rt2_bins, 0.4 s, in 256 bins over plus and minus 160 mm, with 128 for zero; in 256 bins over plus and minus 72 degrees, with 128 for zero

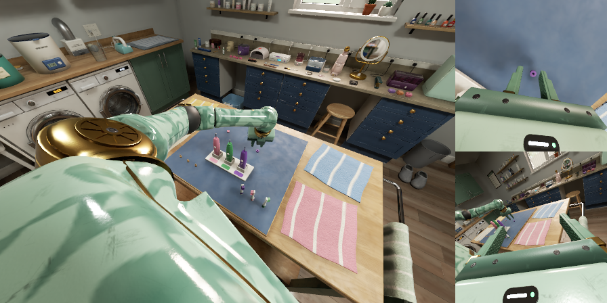R 312 -329 247, 70 71 -4, 69 -69 -23, 110. L 539 365 60, 20 21 -96, 71 -71 -1, 34. Base. Camera 89 59 602, 43 50 -75, 76 -65 0

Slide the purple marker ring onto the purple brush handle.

0 128 128 128 128 128 128 0 130 122 123 128 128 129 177 128 128 128
